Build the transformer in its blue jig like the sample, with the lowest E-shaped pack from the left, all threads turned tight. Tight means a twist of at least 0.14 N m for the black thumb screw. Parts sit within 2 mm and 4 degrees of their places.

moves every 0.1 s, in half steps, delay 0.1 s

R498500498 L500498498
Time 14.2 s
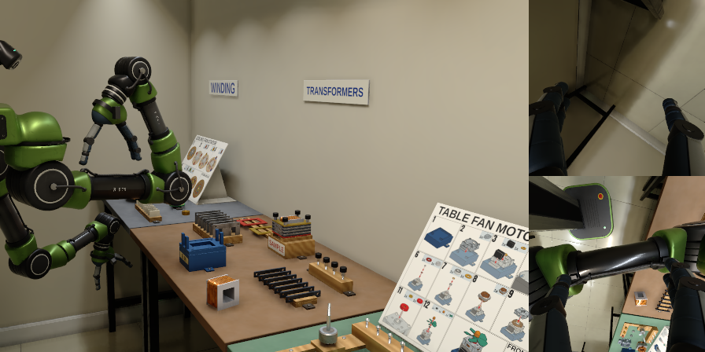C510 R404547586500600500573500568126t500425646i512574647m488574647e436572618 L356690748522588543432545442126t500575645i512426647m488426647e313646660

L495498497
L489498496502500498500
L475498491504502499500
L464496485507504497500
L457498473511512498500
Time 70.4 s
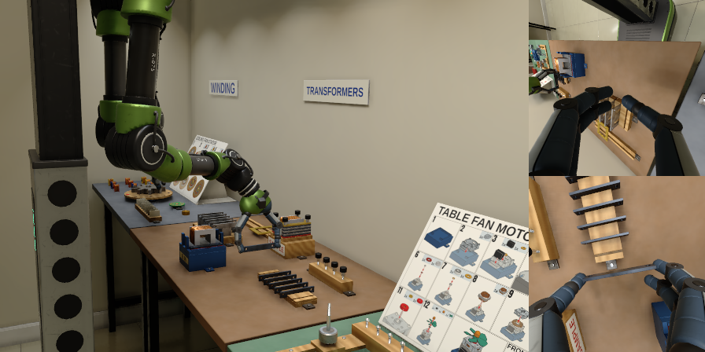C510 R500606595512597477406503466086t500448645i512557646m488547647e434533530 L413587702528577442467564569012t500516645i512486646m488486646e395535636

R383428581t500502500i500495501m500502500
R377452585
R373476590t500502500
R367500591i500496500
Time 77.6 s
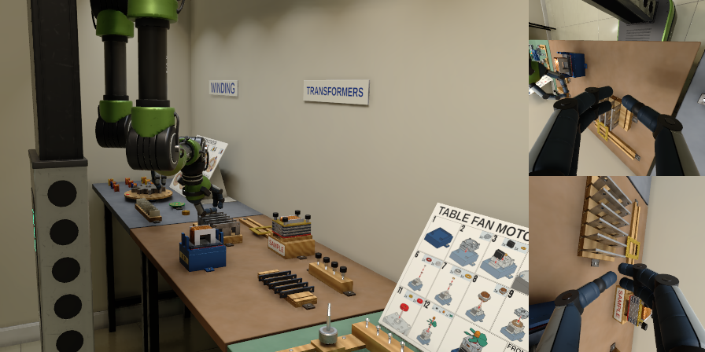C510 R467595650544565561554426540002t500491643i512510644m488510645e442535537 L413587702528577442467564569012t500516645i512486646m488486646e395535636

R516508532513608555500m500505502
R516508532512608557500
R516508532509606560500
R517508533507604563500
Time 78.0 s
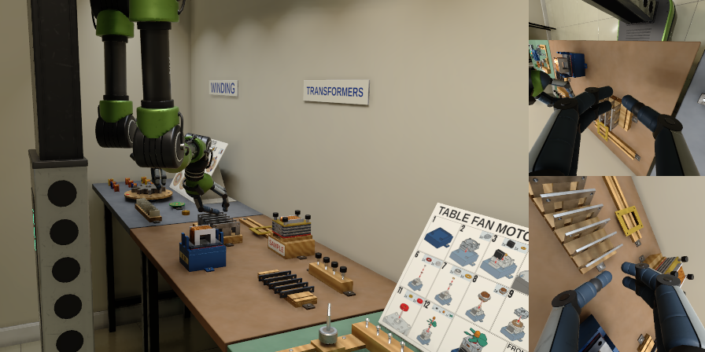C510 R470597655553577536584447490013t500484645i512515647m488515647e444535548 L413587702528577442467564569012t500516645i512486646m488486646e395535636

R518508531504600566500
R520508532503598568500
R519510529498594568500
R518514527497586565500
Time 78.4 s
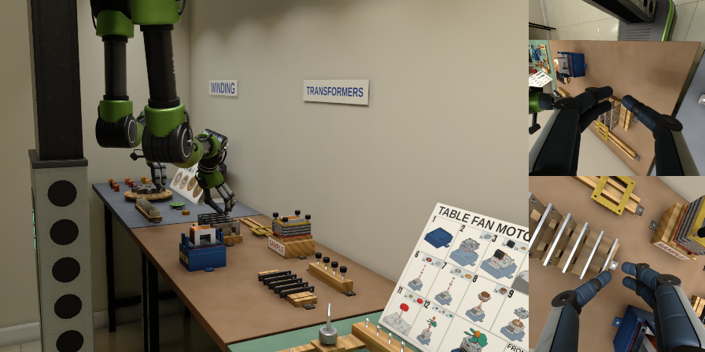C510 R473600661531595508573482434013t500484645i512515647m488515647e448533563 L413587702528577442467564569012t500516645i512486646m488486646e395535636

R515518519496568554500
R512524512497548539500
R506522505499528521500
R502518501
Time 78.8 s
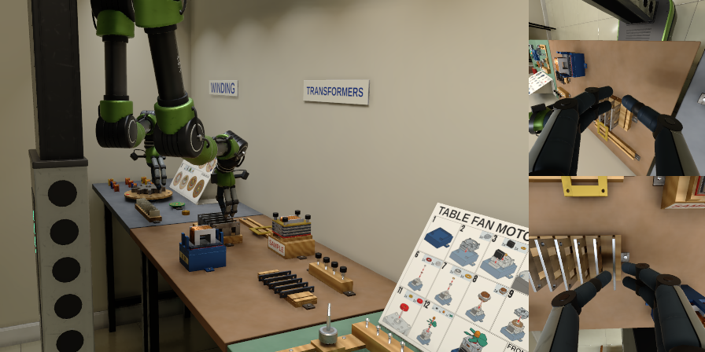C510 R475603664504600500548498412013t500484645i512515647m488515647e452531568 L413587702528577442467564569012t500516645i512486646m488486646e395535636

hold
R499504497
hold
hold
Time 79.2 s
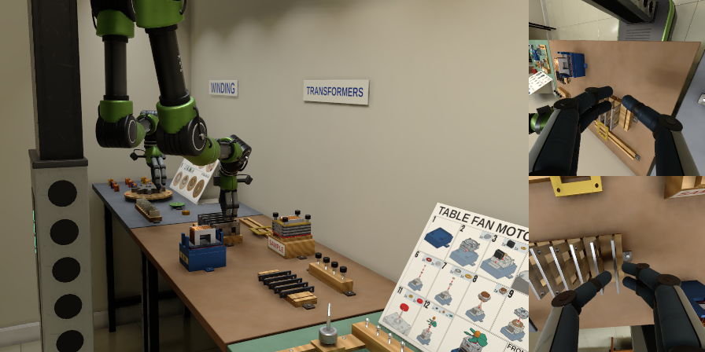C510 R475605665500600500543500410013t500484645i512515647m488515647e453531569 L413587702528577442467564569012t500516645i512486646m488486646e395535636

hold
R499502497
R499506497
R499514497
R499518497
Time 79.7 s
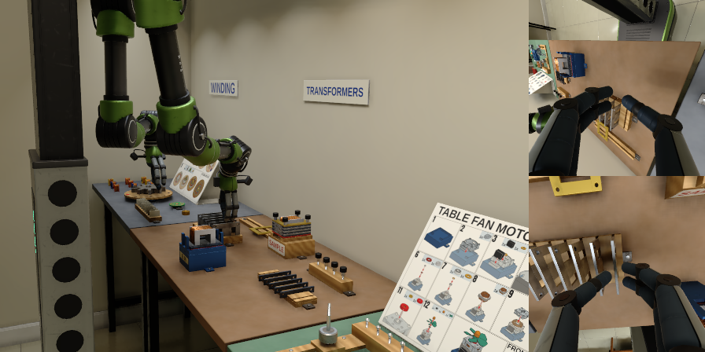C510 R475606665500600500543500410013t500484645i512515647m488515647e453531570 L413587702528577442467564569012t500516645i512486646m488486646e395535636

R497524496
R497528496
R499526497
R498522499t500504500i500496500m500495500
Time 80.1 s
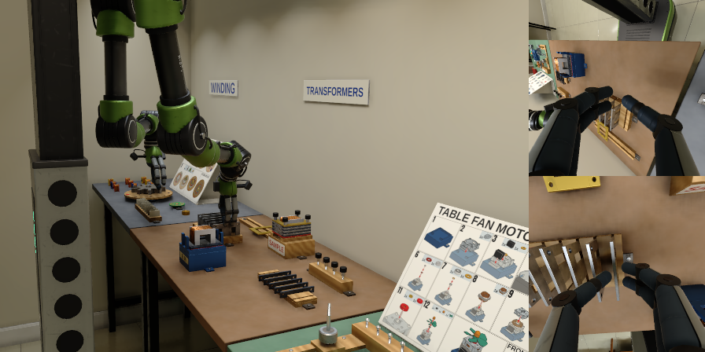C510 R475610664500600500543499410013t500484645i512515647m488515647e453530570 L413587702528577442467564569012t500516645i512486646m488486646e395535636

R498514499t500505500i500495500
R498508499t500505500i500495500m500494500
Rt500505500i500495500m500494500
Rt500505500i500495500m500494500
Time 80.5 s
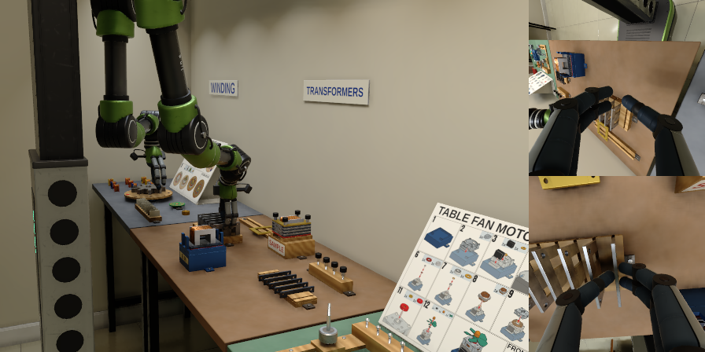C510 R475613665500600500543500410004t500489645i512510647m488510647e453530572 L413587702528577442467564569012t500516645i512486646m488486646e395535636

Rt500500499i500495500m500499500
R499498497t500507497i500495498m500494497
R499490497t500519490i500486493m500484492
R499476497t500530481i500478487m500476486
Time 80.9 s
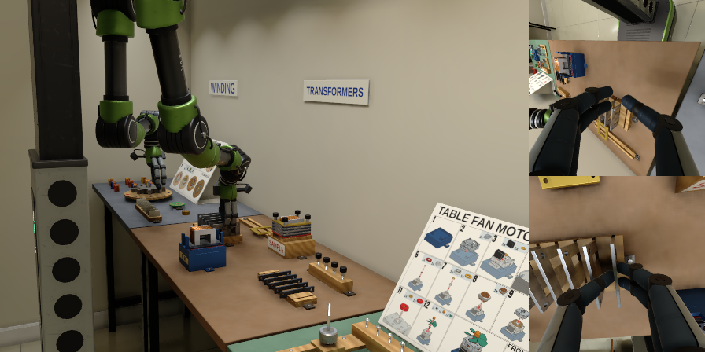C510 R475613665500600500543500410000t500490645i512508647m488508647e454530572 L413587702528577442467564569012t500516645i512486646m488486646e395535636

R498448499t500531479i500476486m500474485
R501424498i500476486
R510402494503494495500
R523392484504484487500t500529481i500475485
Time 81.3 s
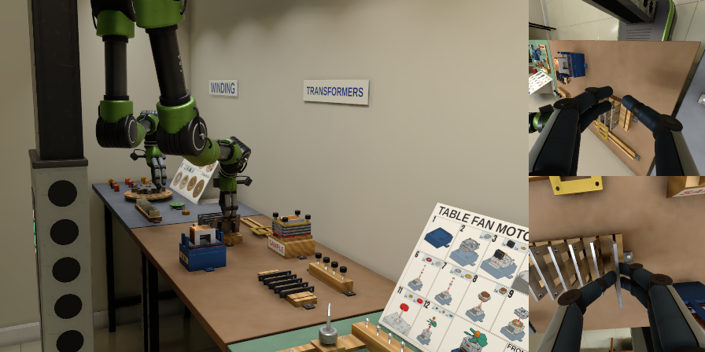C510 R475604665501600500543500410000t500493644i512508647m488507647e453531570 L413587702528577442467564569012t500516645i512486646m488486646e395535636

R549394468509468471500t500528482m500473485
R574404451512452457500
R593416432516434443500
R602424418516422434500
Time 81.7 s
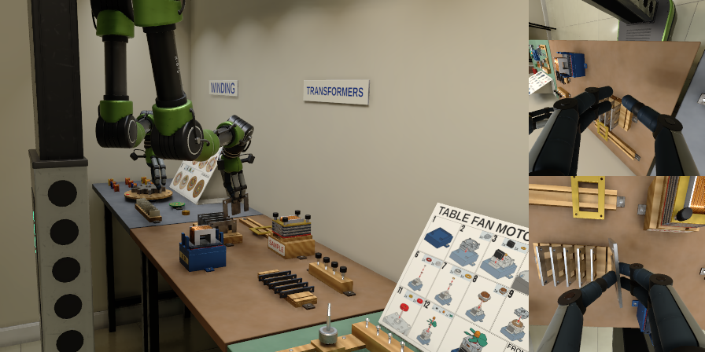C510 R484587660517598507560496420000t500493644i512508647m488507647e451533563 L413587702528576442467564569012t500516645i512486646m488486646e395535636

R598432407517414433500
R591438399517410433500
R576452392519406434500
R561466387520404436500
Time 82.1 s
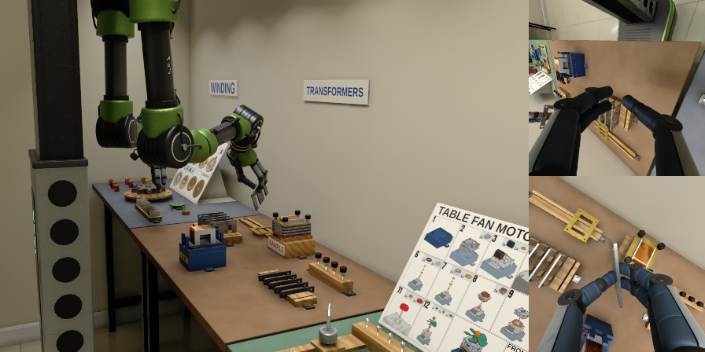C510 R501576645543584533585474455000t500493644i512508647m488507647e446535549 L413587702528577442467564569012t500516645i512486646m488486646e395535636

R542486385521404439500
R526500386521404442500
R506520385524406445500
R491534385528408447500
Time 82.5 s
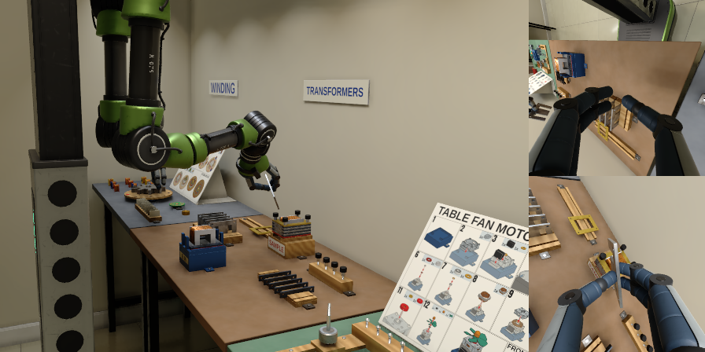C510 R509573627541563566584446499000t500493644i512508647m488507647e435534537 L413587702528577442467564569012t500516645i512486646m488486646e395535636

R476552384533412449500
R462562386537414451500
R446572385539418452500
R433576386544420450500t500527483i500474484m500473484
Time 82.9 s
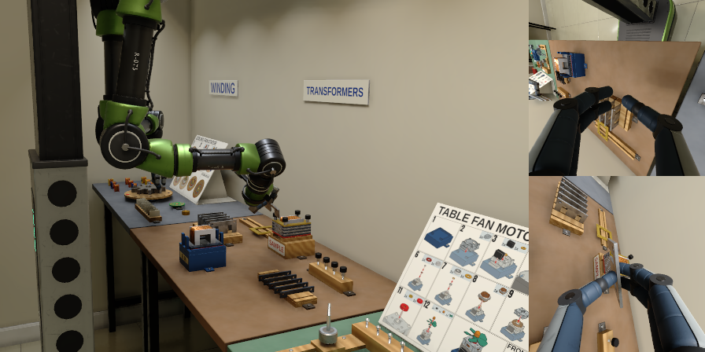C510 R504583606511536593555420524000t500493644i512508647m488507647e425533540 L413587702528577442467564569012t500516645i512486646m488486646e395535636

R419580388548422450500
R410580392553426450500
R403578407554434453500
R402574426550444455500
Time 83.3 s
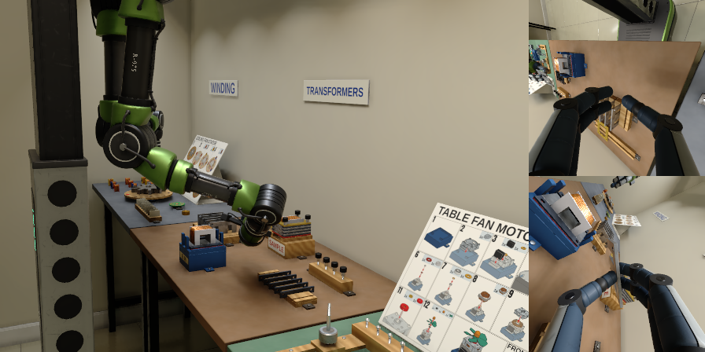C510 R491594590480512597525405517000t500493644i512507646m488507647e428534544 L413587702528577442467564569012t500516645i512486646m488486646e395535636

R412568457542458463500
R427560491530472475500
R446546516519484485500
R462530528
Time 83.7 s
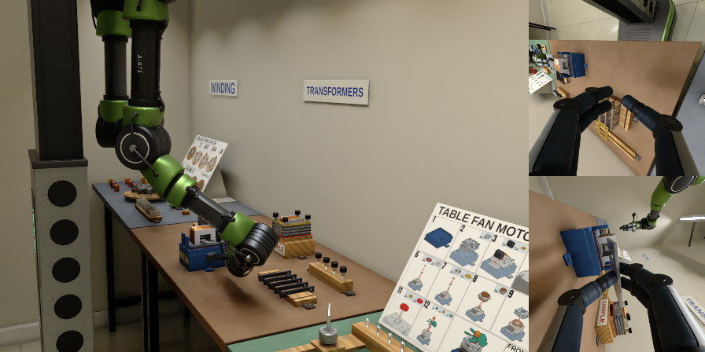C510 R477605584459496591504400497000t500493644i512507646m488507647e435535545 L413586702528577442467564569012t500516645i512486646m488486646e395535636

R477516529
R486506520
R492502512
hold
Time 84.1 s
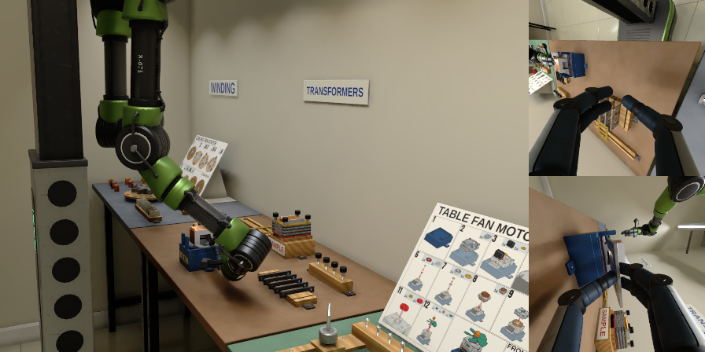C510 R473608588457495590502400495000t500493644i512507646m488507647e434534545 L413587702528577442467564569012t500516645i512486646m488486646e395535636

hold
hold
hold
Rt500527484i500473484m500472483
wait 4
R498498499
hold
hold
R497500501502500501500 L517504497507500503500i500499500m500499500
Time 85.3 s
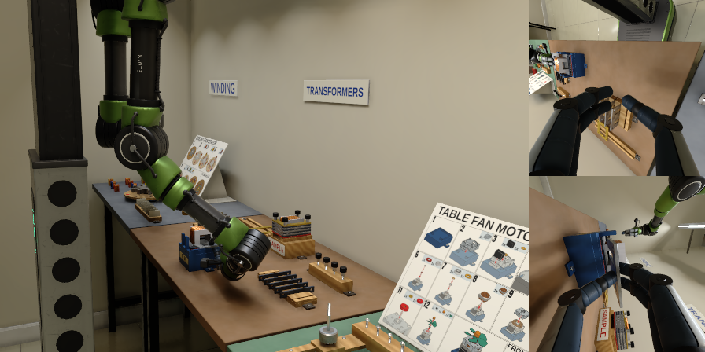C510 R473608588457495590502400495000t500493644i512507646m488507647e434534545 L413587702528577442467564569012t500516645i512486646m488486646e395535636

R497502501504500502500 L540510495516500508500
R496506503507500503500 L579522492531500515500
R496510505509500504500 L613530488543500521500
R494510508509500504500 L637538484554500526500
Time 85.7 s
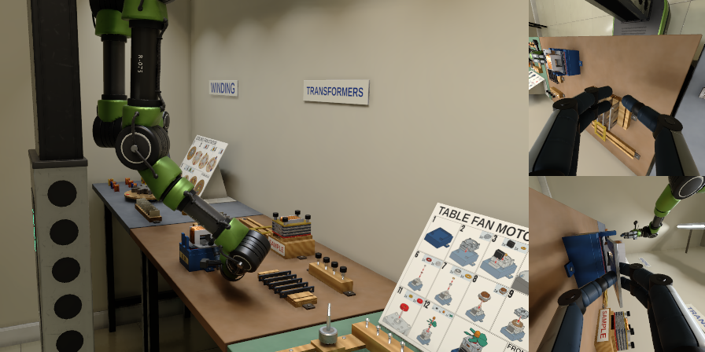C510 R472608589457493590503400494000t500493644i512507646m488507647e435535545 L418588702524582448464557574013t500516645i512485646m488485647e393534633

R493510510507500503500 L648540483559500526500
R491508514505500503500 L648544483559500524500
R489504519 L642548486558500523500
R488502521 L617548488547500518500
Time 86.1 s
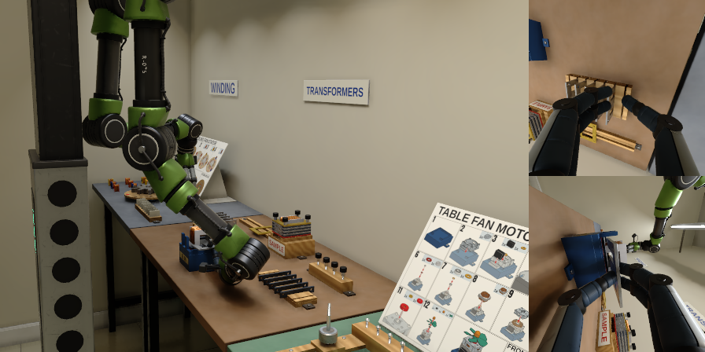C510 R471610590457488590506401489000t500493644i512507646m488507647e439535544 L441595700510597476458526587013t500516645i512485646m488485647e386534633

R488500521t500526485i500473483 L588544492536500513500
R489500519 L552534494521500508500
R490500517 L524524496
R490502517 L505514498
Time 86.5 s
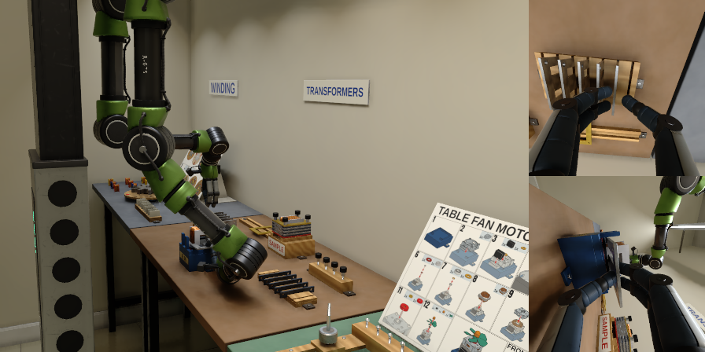C510 R470610594457487589506401489000t500493644i512507646m488507647e438535544 L458603699500600499456501590013t500516645i512485646m488485647e391535641

R487504518
R487506518
R490506517
R494506513
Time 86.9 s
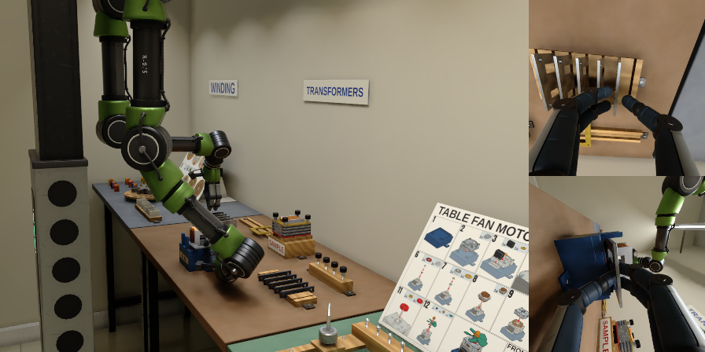C510 R468611598457487589506401488000t500492644i512507646m488507647e437535543 L459605699500600500456500590013t500516645i512485646m488485647e392535642

R496504509
R496502505
hold
hold
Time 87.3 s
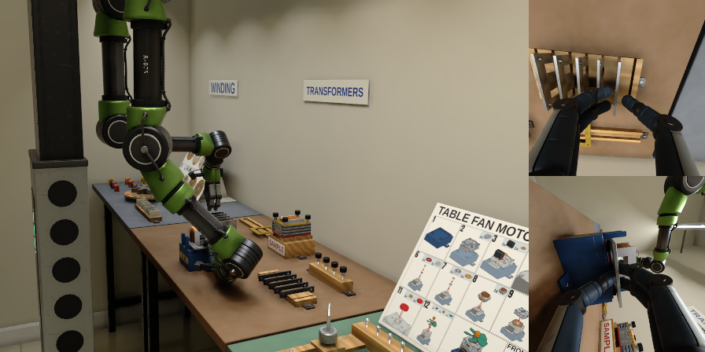C510 R467612599457487589506401488000t500492644i512507646m488507647e438535543 L459605699500600500456500590013t500516645i512485646m488485647e392535642

R498500499
R498500499
hold
hold
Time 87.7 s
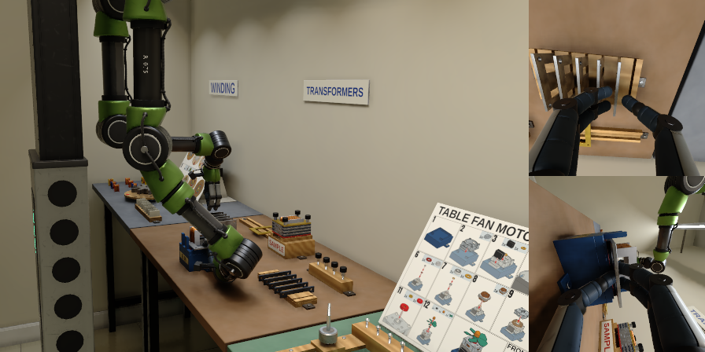C510 R467612599457487589506401488000t500492644i512507646m488507647e438535543 L459605699500600500456500590013t500516645i512485646m488485647e392535641

R499500497t500515493i500484492m500484492 L498502499
Rt500501499i500498499m500498499 L496504498
Rt500499500i500501500m500501500 L496512498
R499500497t500498500i500502500m500502500 L496516498
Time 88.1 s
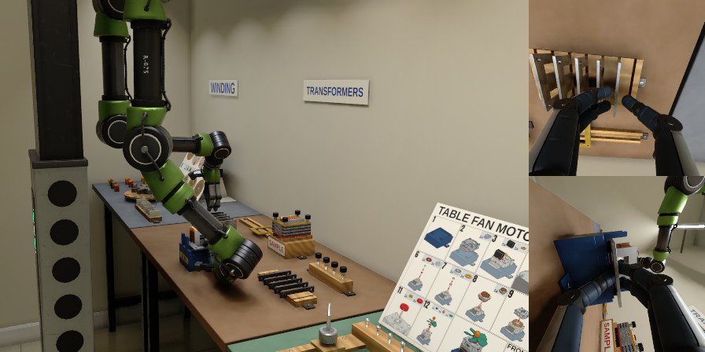C510 R467612599457487589506401488000t500491645i512508646m488508647e438535543 L459606699500600500456500590013t500516645i512485646m488485647e392535642

R502498492493500497500t500497500i500503500m500503500 L496524500
R505498485487500494500t500496500i500505500m500505500 L497526501
R510496474477500489500t500495501 L498526499
R514498467469500485500t500497501 L499522497t500497500i500504500m500504500
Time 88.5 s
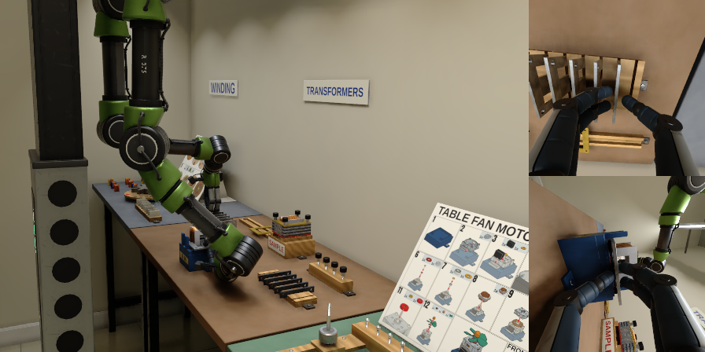C510 R468612597457494590503400495010t500486645i512513647m488513647e434534543 L458610699499600500456500590013t500516645i512485646m488485647e393535642

R511502468460500481500 L499516497t500496500m500505500
R509506478455500478500 Li500504500
R503508490459500478500 L497506496t500496500i500504500m500504500
R499508502467500482500 Lt500496500m500504500
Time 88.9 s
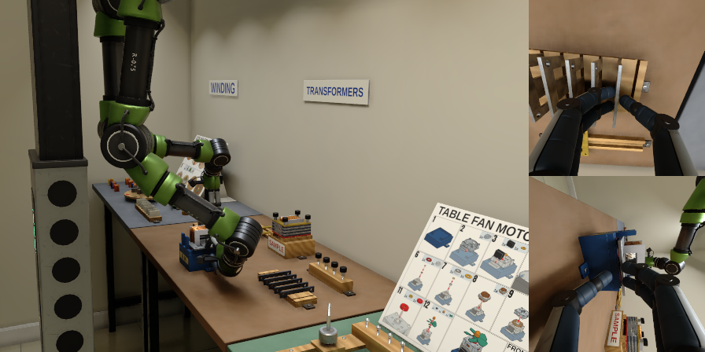C510 R470613593458520588491402519012t500485646i512514647m488514647e423533542 L459612698500600500456500590004t500511645i512490646m488491646e393535642

R495506511478500490500 Lt500496500i500504500m500504500
R492504516 L496504498t500495498i500503499m500503499
R491502518 L496498498t500483491i500512494m500513494
R490500517 L496488498t500473482i500521488m500521488
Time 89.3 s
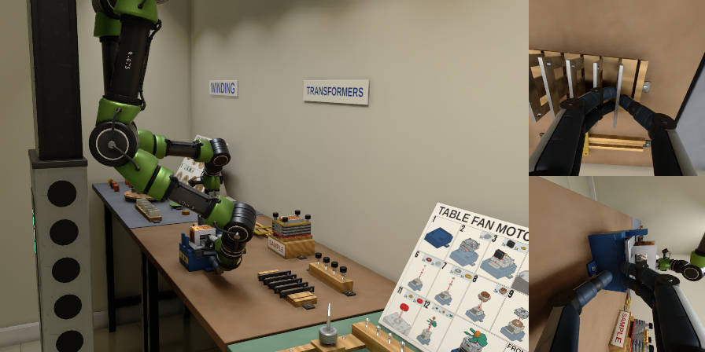C510 R469615594459531586487405528012t500485646i512514647m488514647e420532540 L459612698500600500456500590001t500510645i512492646m488492646e393535642

R490498517 L496466498t500471480i500523487m500524486
R490498517 L498442499i500524487m500525486
R490498517 L498418499t500472482
R490500515 L498404499
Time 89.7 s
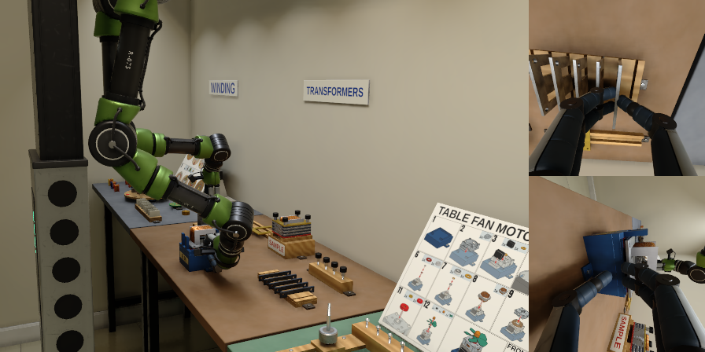C510 R468615598459531586487405528012t500485646i512514647m488514647e419532538 L459606698500600500456500590000t500507643i512492646m488493646e392535641

R492500512 L498412499t500473483i500525486
R494500508m500501499 L498432499
L498460499
L498480499
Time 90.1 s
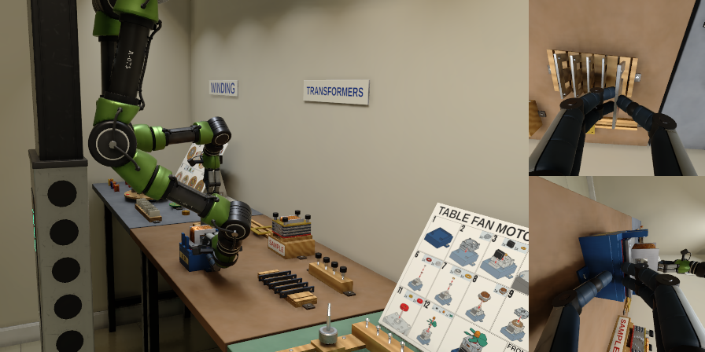C510 R467615600459530586487405528012t500485646i512514647m488514646e419532537 L458593698500600500456500590000t500507643i512492646m488492646e391535641

hold
hold
Rm500500501
hold
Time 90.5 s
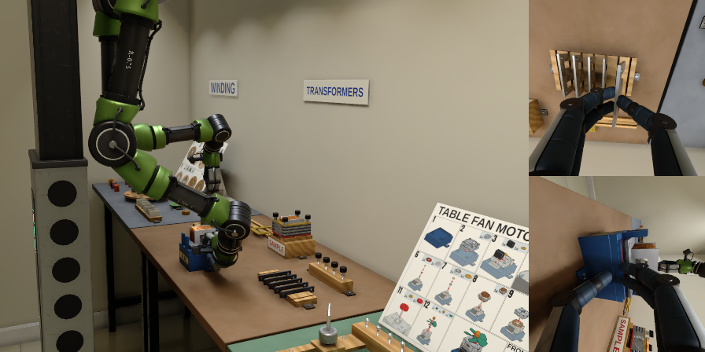C510 R467615600459530586487405528012t500485646i512514647m488515646e419532537 L458591698500600500456500590000t500507643i512492646m488492646e391535641

Ri500501500
hold
hold
R502496492 L494498486489500495500
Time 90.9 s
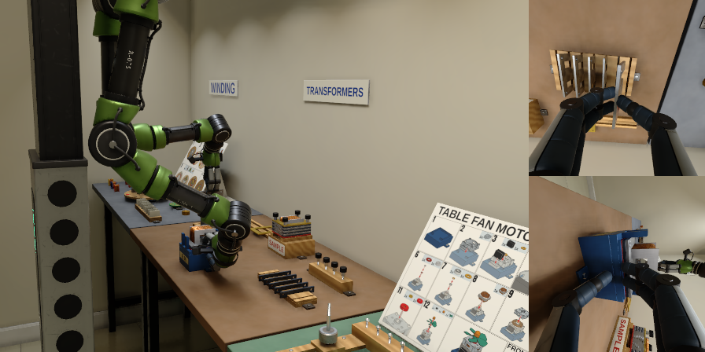C510 R467615600459530586487405528013t500485646i512515647m488515647e419532537 L458591698500600500456500590000t500507643i512492646m488492646e391535641

R506490483498498499500 L490496471476500486500t500474484i500526485m500526485
R517482470497496496500 L480498446451500477500
R527474458492488494500t500496500i500503500m500503500 L473502423432500467500
R545466448483472485500t500488500i500512500m500512500 L465510403415500459500
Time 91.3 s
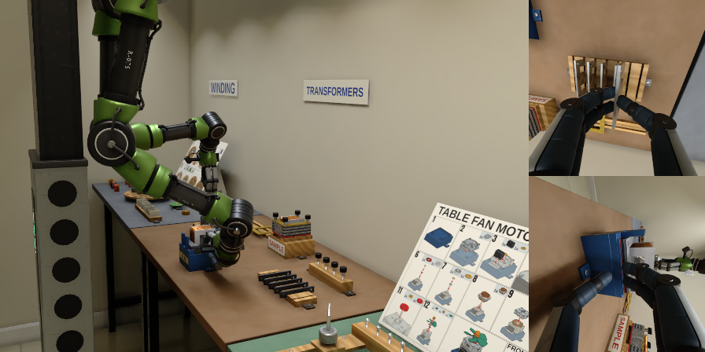C510 R469613597458532585486405528013t500484646i512515647m488515647e419532538 L457591692508598483457519588000t500507643i512492646m488493646e389535639

R561462443471454477500t500480500i500520500m500520500 L464516391405500452500
R577466442457434468500t500475500i500525500m500525500 L463526384400500450500
R585472443448422461500t500474500i500527500m500527500 L466532382398500449500
R591478444441412456500t500473499i500527499m500527499 L466536382397500451500
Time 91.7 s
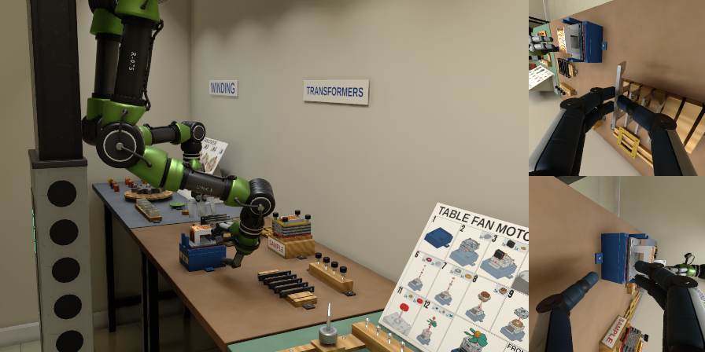C510 R478608587443552564464414538058t500461646i512537647m488537647e424533540 L451595673530570436469571563000t500507643i512492646m488493646e385534632

R590484446440410453500i500519499m500519499 L468540382400498450500
R590490446440408453500 L474542388411498455500
R586498446439408455500i500504500 L482544394425498462500
R586504446439408455500t500499500 L493540408449498473500
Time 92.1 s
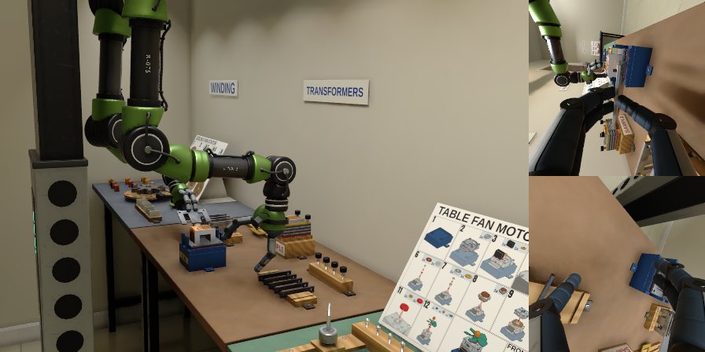C510 R495607575444582502422446531103t500439645i512560646m488560647e437535541 L446601651543510410495599509000t500507643i512492646m488493646e390534633

R584508445440410453500 L503536424469500485500
R581510443440410453500 L511526441486500493500
R580512441442410454500 L512516457t500475485i500526484m500526484
R578516440442410454500 L509508471
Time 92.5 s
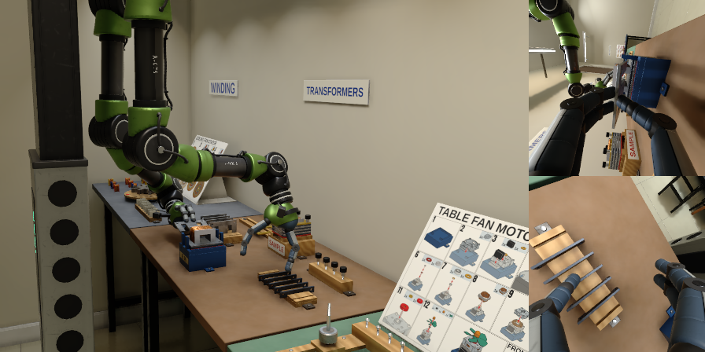C510 R508608566473586457404471503104t500439645i512560647m488560647e439535541 L448606641543495410502600495000t500507643i512492646m488493646e391534635

R575518441444412455500 L506502483
R565524449450422460500
R549530459459438469500
R529532472474458481500
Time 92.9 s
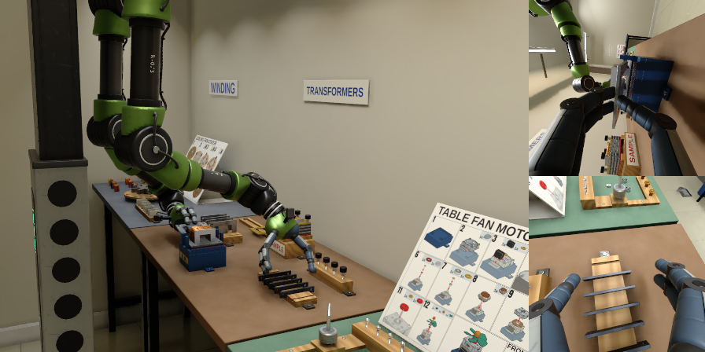C510 R522611556520568430408489463104t500439645i512560647m488560647e436534538 L449606638543495410502600495000t500507643i512493646m488493646e390534635

R514530485487476489500 L498500499
R505520494
R500512496
R499504497
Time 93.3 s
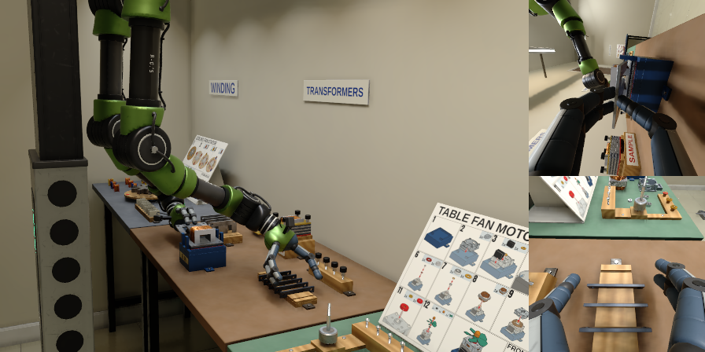C510 R526615554534560428413491451104t500439645i512560647m488560647e435534537 L449606638543495410502600495000t500507643i512493646m488493646e390534635

hold
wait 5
R498502499 L498500499498500499500
R498506499 L498502499496500498500t500476486m500527484
R500512500 L501506498493500497500
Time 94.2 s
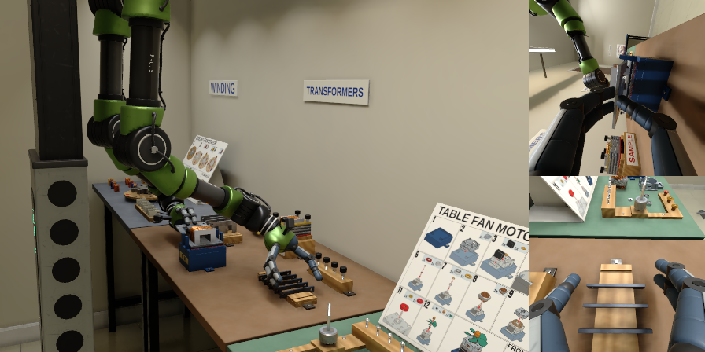C510 R525615553534560428413492451104t500439645i512560647m488560647e435534537 L449606638543495410502600495000t500507643i512493646m488493646e390534635

R501518503 L501510498491500496500
R501524503 L503510495490500493500
R499528502 L503508488492500494500
R498528499 L506506483
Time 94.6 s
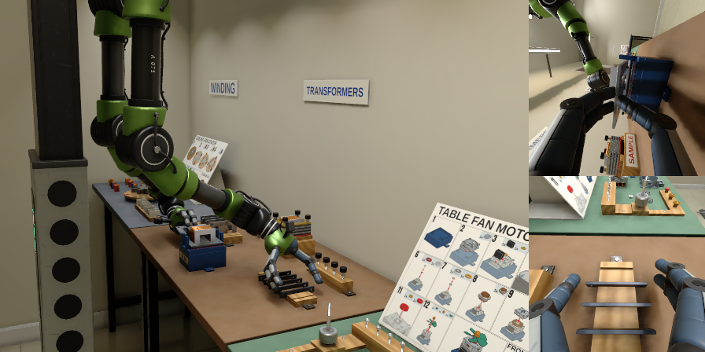C510 R526619554534560428413492451104t500439645i512560647m488560647e438535539 L449608638543489411505599490000t500507643i512493646m488493646e393535639

R498522499t500505500i500496500m500496500 L508504479
R498514499t500506500i500495500m500495500 L509502478
Rt500506500i500495500m500495500 L509500478
R498504499t500505500i500495500m500495500 L509500478
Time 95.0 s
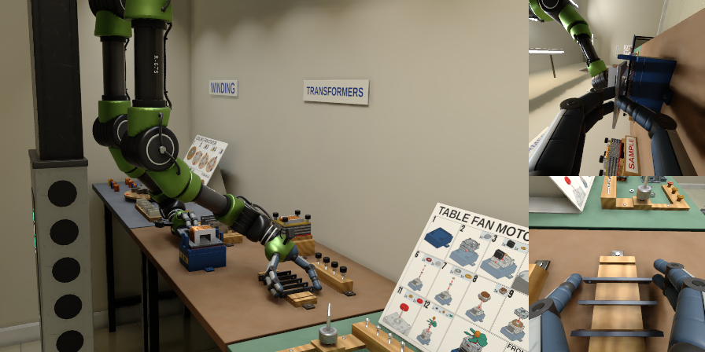C510 R526622554534560428413492451097t500442645i512557647m488557647e439535540 L451609635543487411506599489000t500507643i512493646m488493646e392535639

Rt500505500i500497500m500497500 L508500479
Rt500513501i500492501m500491501 L508502479
R499498497t500520500i500486501m500484501 L508504479
R499492497t500516501i500490501m500485501 L508506479
